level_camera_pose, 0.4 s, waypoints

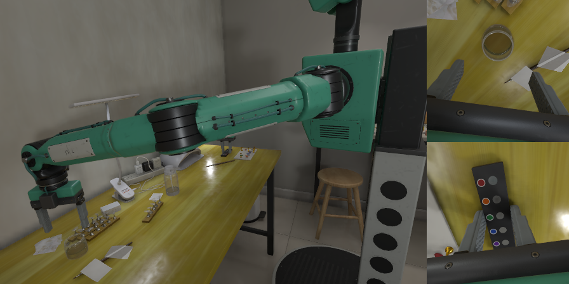R 48 469 1347, 0 100 0, -93 0 38, 34. L -434 371 542, 1 100 -1, 100 -1 9, 88. Base. Camera 1234, -2 29 96, 100 7 0
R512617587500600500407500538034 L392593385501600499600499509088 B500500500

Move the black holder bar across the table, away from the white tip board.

R513609583500600500408500538024 L391593385500600499600500509088 B499499500
